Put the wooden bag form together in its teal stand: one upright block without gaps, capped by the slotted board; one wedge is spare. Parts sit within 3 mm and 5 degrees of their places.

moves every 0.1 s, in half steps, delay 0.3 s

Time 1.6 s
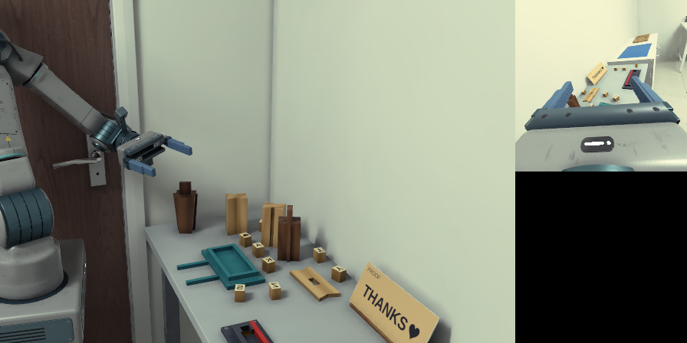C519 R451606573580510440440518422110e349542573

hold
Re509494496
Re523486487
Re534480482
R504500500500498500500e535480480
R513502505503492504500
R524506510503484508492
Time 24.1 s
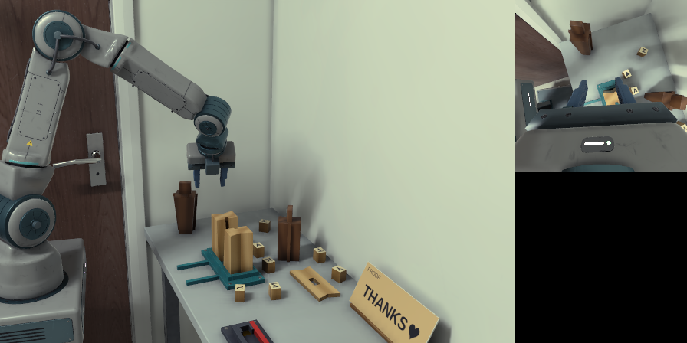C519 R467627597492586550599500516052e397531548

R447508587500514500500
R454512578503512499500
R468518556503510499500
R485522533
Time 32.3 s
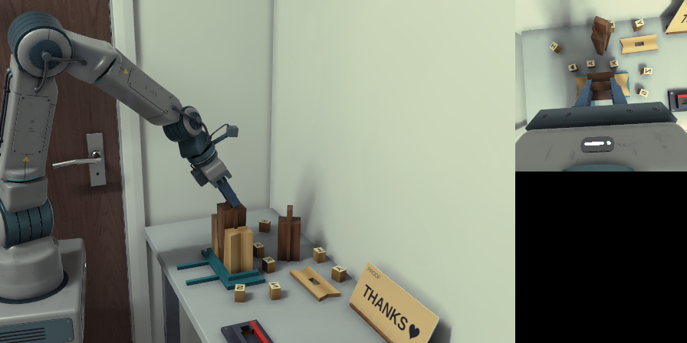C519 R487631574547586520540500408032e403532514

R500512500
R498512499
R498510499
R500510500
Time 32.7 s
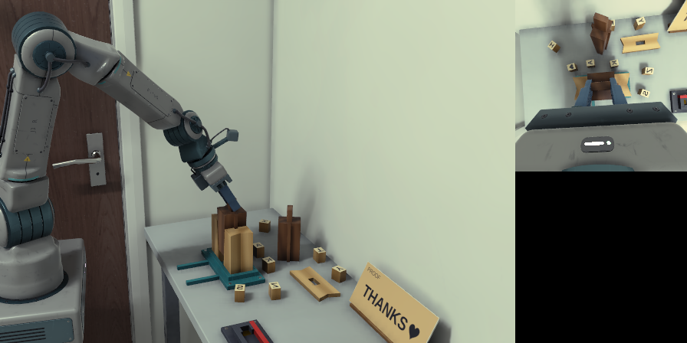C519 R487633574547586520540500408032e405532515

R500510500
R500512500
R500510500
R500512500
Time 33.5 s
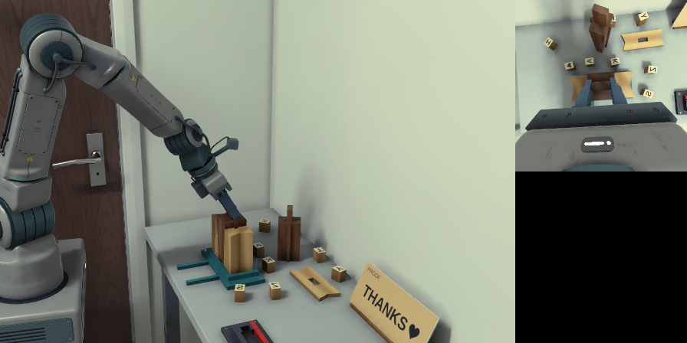C519 R487638574547586520540500408032e407533517

R498512499
R500512500
R500512500e504500514
R500498500
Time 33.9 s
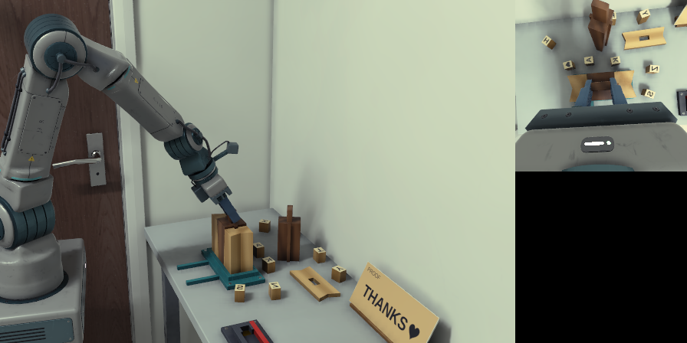C519 R487641574547586520540500408032e409533518

hold
hold
hold
hold
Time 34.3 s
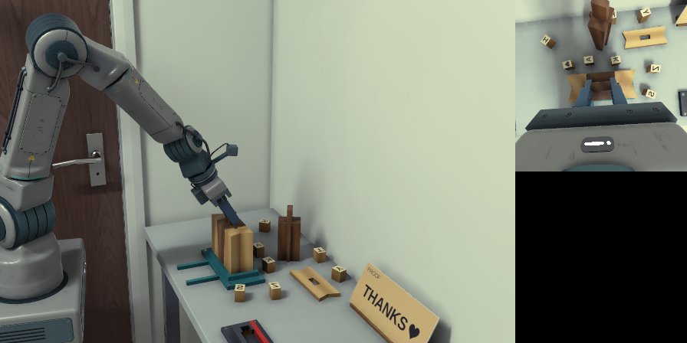C519 R487641574547586520540500408032e409533519

hold
R500498500500500500516
R501500498
hold
hold
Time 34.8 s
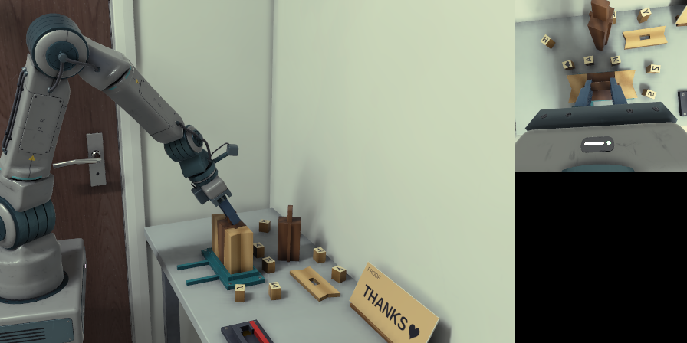C519 R487641574547586520540500408032e409533519

hold
hold
R496478498
R493456496501502498500
R494430490501512498500
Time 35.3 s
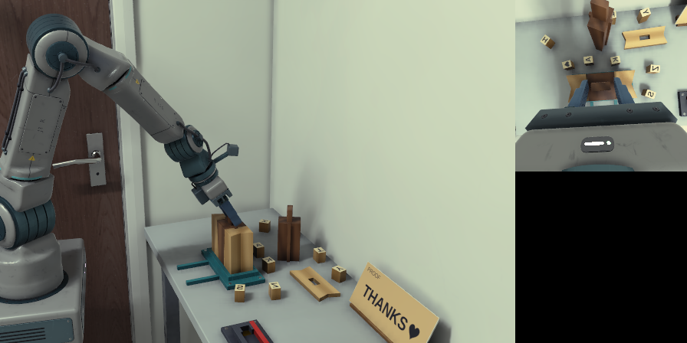C519 R487641573547586520540500408048e409533519

R497420485501522498500
R504428480500530496500
R509444475502534492506
R516462474504536488500e450488557
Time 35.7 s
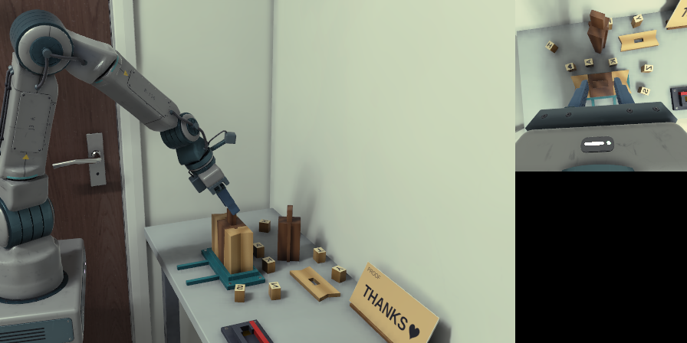C519 R486629572549585517533500406048e399530518

R519468472502538488507e459492560
R522476475504538488500e461498588
R526482477504538488506e466504607
R531490480505538491500
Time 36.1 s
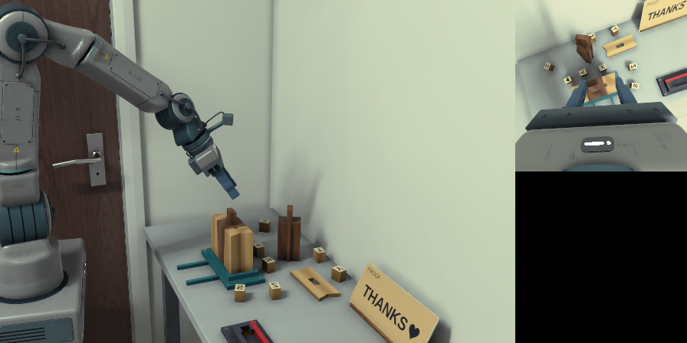C519 R489620566558581505509500400061e388528528

R539492482505538496506
R547498484505540498500
R556506489504540502500
R564516491505538507500
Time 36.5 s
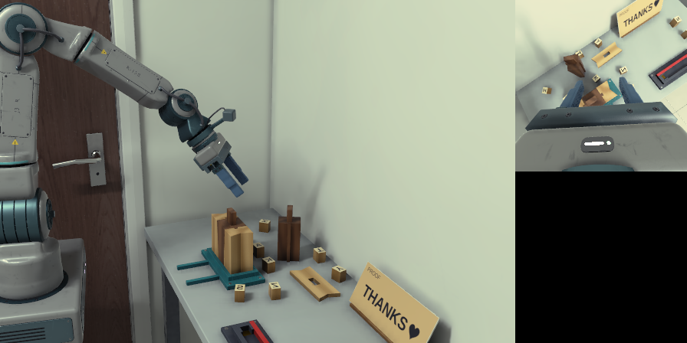C519 R495618562562578492482504402073e384529548

R571524490508536511500
R573536491509536514500
R572546493509534516500
R565556496511532517500
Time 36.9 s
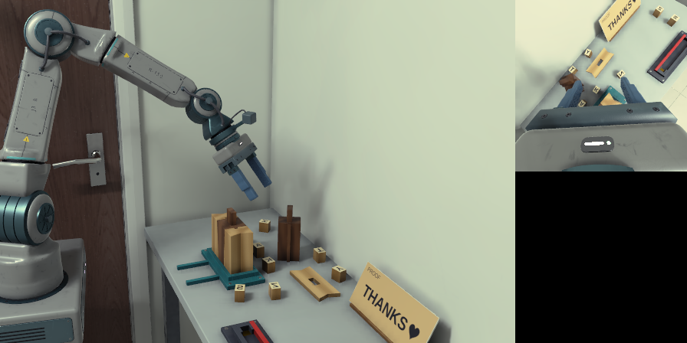C519 R507621561554581479457506410073e396536564

R561560496513532518500e599562532
R552566500513532518500e595566525
R546570504513532518500e591568516
R537570503514532516500e582566507
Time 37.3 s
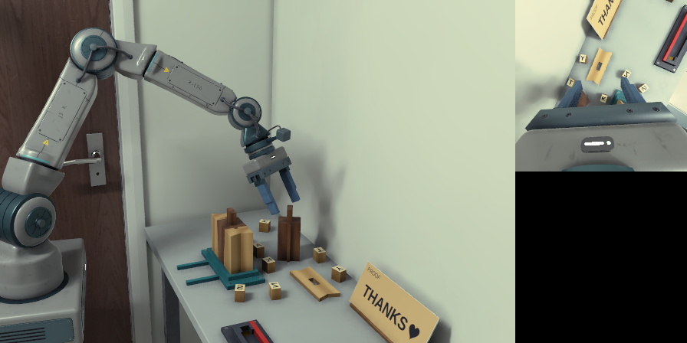C519 R521631560538589474436505423073e416547573

R529568504514532516500e572564504
R520566504513532514500
R515562506510530512500
R508548502506524505500
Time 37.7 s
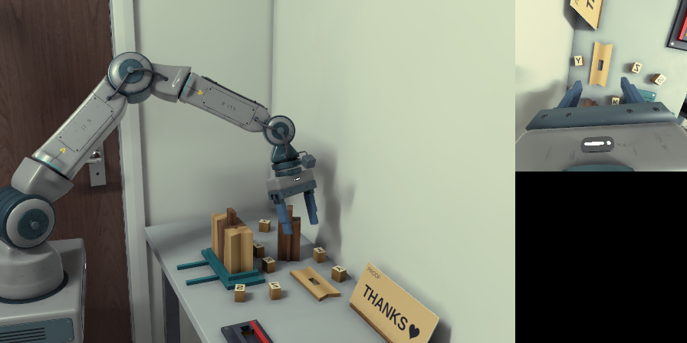C519 R529646560521595476420502440073e433561576

R504536502504516502500
R500520500502508501500
hold
hold
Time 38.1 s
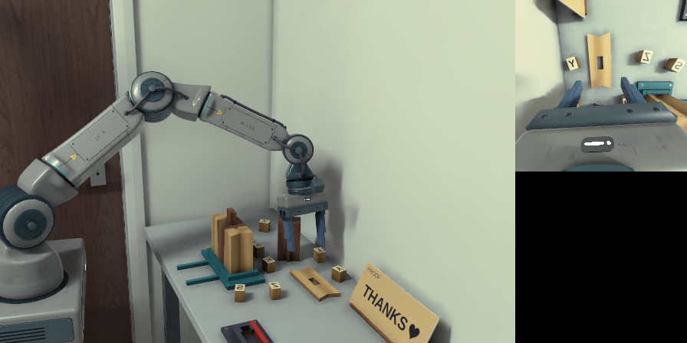C519 R531656561511597478411500455073e441569576

hold
R498500499
hold
hold
hold
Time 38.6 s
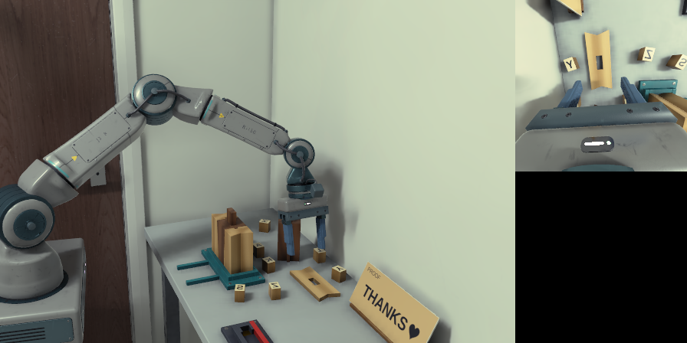C519 R531658561511597478410500456073e442570576

R503510499
R504524497
R505542494
R505554491
R504556493e518530505
R505552496e515528506
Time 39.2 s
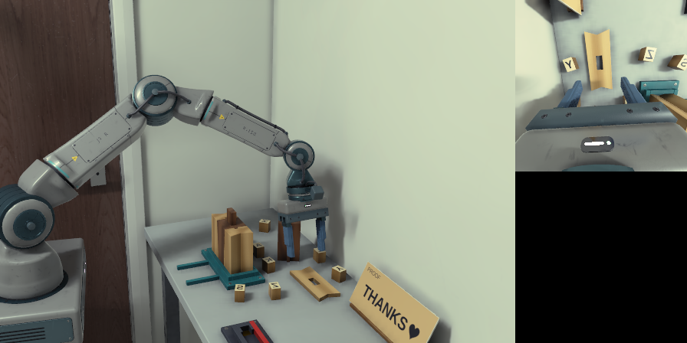C519 R531660561511597478410500456073e443572576

R503540495e512522504
R502528496e509514500
R501514498e504506500
Re502502501
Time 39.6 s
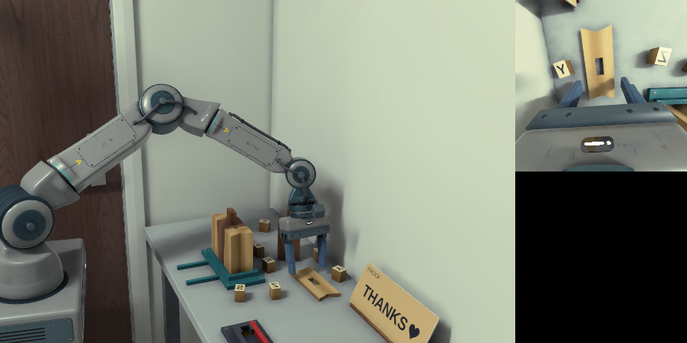C519 R532671560511597478410500456073e446577577

hold
R499500497502500501470
hold
hold
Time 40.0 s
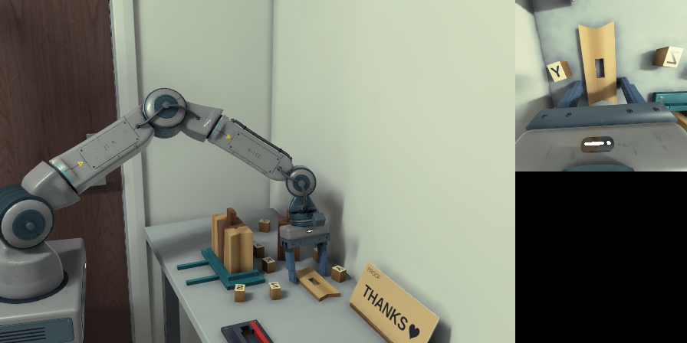C519 R532674559511597478410500456073e447578577

hold
hold
hold
R500478500
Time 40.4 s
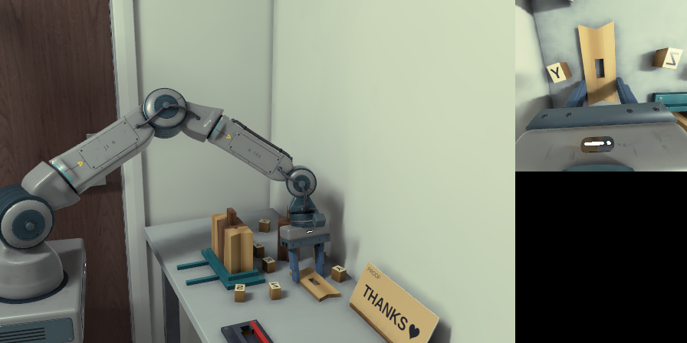C519 R532674559510597479410500456055e447578576

R500452500
R500416500
R497398501500502500500e474458493
R495384502e467454494
R486386504501502498500e463452492
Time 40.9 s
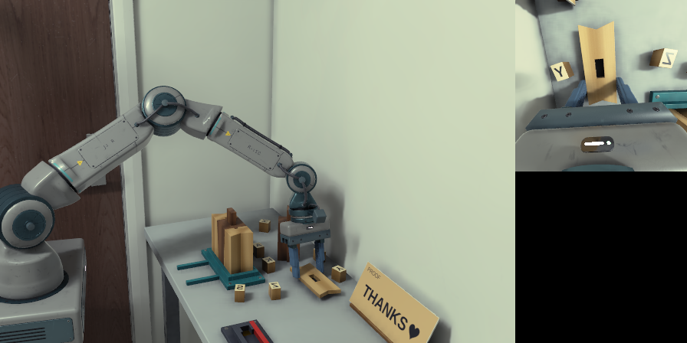C519 R532668559510597479410500456055e445574575

R475388509e454446494
R458396516499502497500
R436412527498502499500
R416434535499504502500
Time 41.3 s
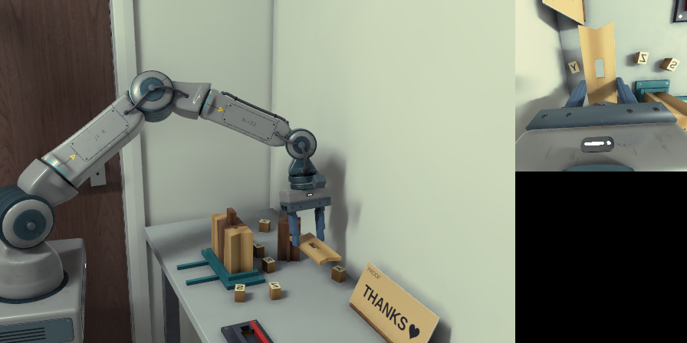C519 R531645560511597479410501457055e438564574

R403458542
R396478543500502504500
R393494545e413456506
R394500543499502502500
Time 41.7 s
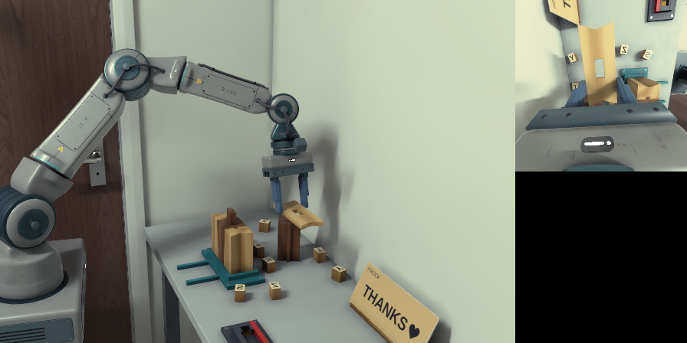C519 R517629565511597479409502459055e422551574

R398506543
R407508539500502500500
R433514528
R461518518
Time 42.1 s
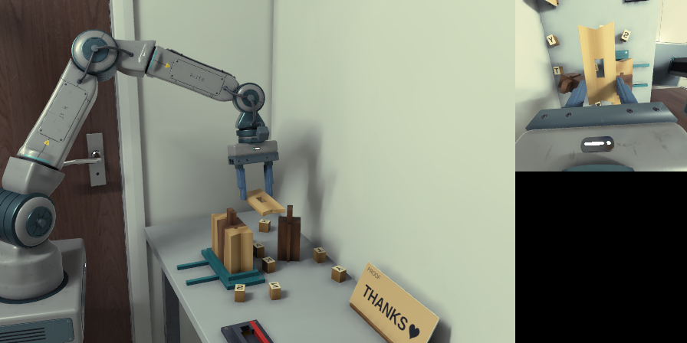C519 R495628574510597478409501460055e405542574

R485516508
R495508502
hold
R500500500
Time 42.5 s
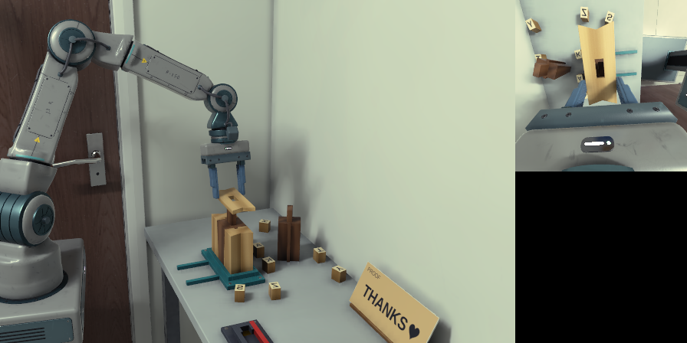C519 R483631579510597478408501460055e398540572

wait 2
R500502500
R500506500
R500510500
R501512498
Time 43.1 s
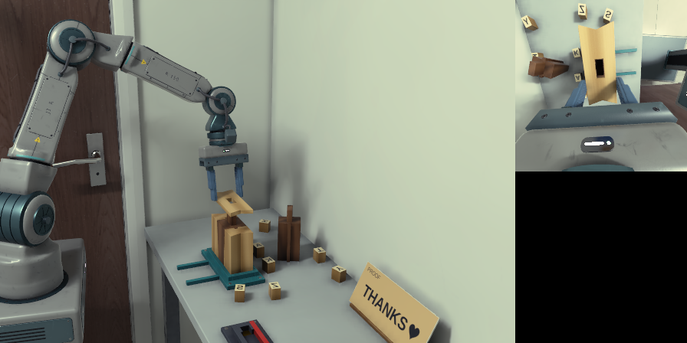C519 R483631579510597479408500460055e398540572

R501512498
R500510500e503508511
R500510500
R500510500
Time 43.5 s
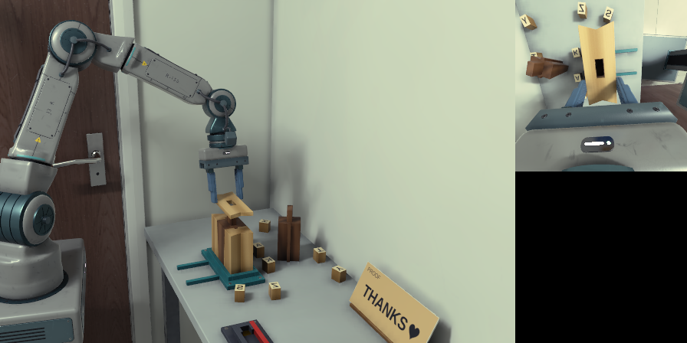C519 R483633579510597478408500460055e399540573

R501512498
R500512500
R500512500
R500510500
